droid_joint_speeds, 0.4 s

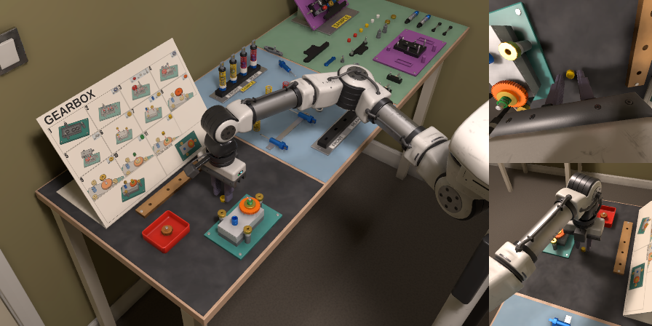R joints 10 98 -86 94 98 -94 -18, 667 328 27, 0 0 -100, 98 21 0, 26. Torso joints 513. Camera -7 815 952, 55 -45 -70, -64 -77 0

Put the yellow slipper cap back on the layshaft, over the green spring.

[0.00, -0.05, -0.04, 0.02, -0.05, 0.03, 0.01, 0.77, 0.000]
